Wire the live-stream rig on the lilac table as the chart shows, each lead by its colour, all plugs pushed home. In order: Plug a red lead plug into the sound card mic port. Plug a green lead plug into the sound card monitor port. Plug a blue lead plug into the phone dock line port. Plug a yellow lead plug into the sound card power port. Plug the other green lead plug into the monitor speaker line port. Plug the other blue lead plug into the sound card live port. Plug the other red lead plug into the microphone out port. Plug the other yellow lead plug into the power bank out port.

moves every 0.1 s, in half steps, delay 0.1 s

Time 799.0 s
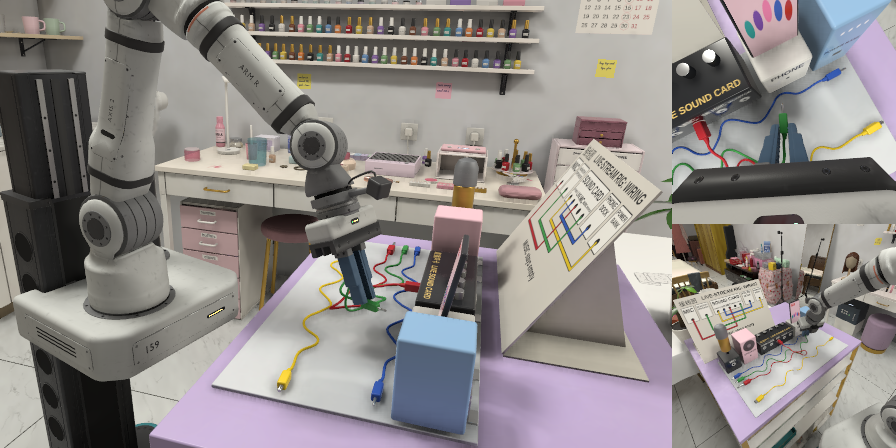C519 R514583417534591477444500417011e426476460

R538518533500456500500
R541522523500468500500
R535520510500478500500
R520512501500488500500
R506504501
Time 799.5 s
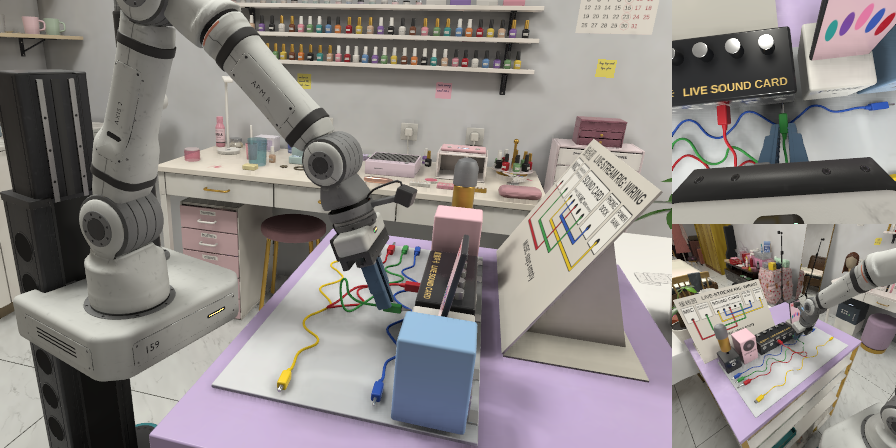C519 R523587423539591489472500404011e432478458

hold
hold
hold
R500500500
R503500498
R508500497
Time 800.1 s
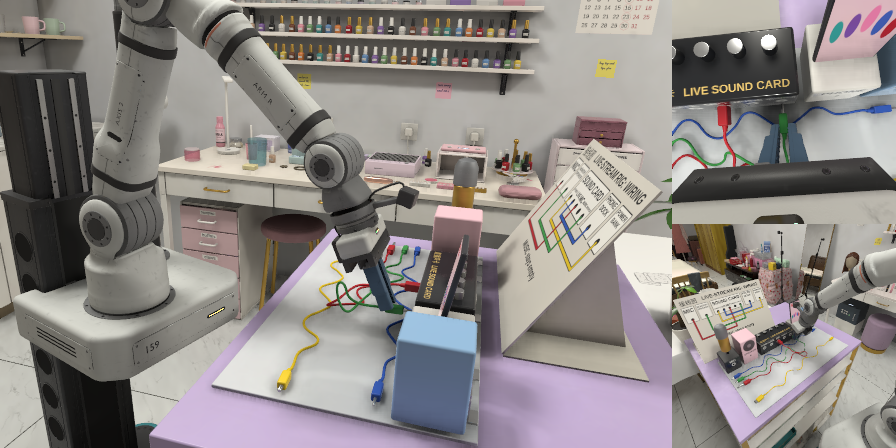C519 R524588423539591489473500404011e433479457

R509500496
R509500496
R511500495
R514500496499500498500
R514502496
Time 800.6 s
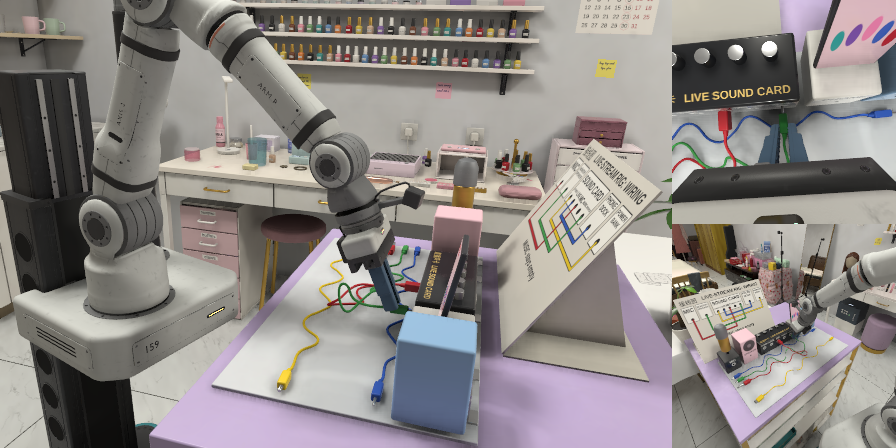C519 R525587422539592489473500404011e435479457

R514502496
R516500495
R517502494
R522502493
R502502499499500498500
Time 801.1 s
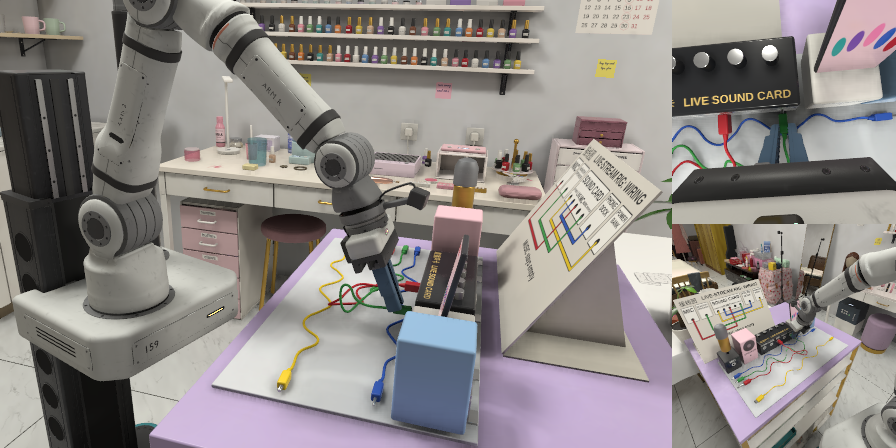C519 R526587422538592489473500404011e436480456

R502502499
hold
hold
hold
hold
R502502499501502497500
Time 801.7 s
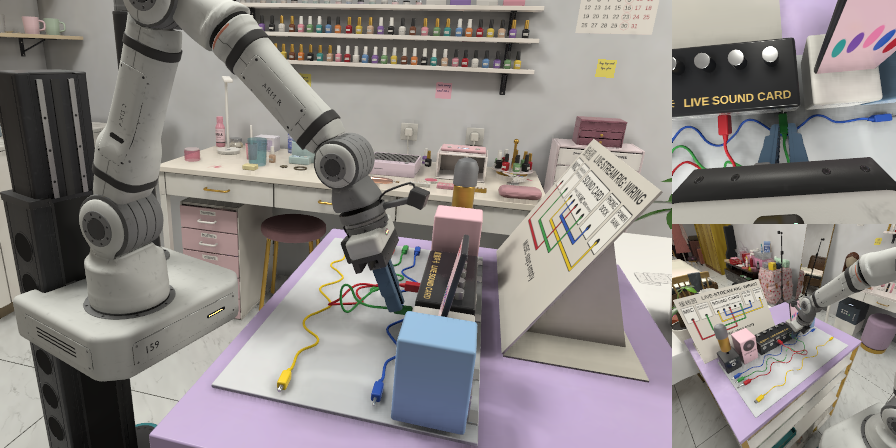C519 R527587422538592489473499404011e436480456

hold
R503502498501502497500
R506502498499502498500
R508502497
R509502496
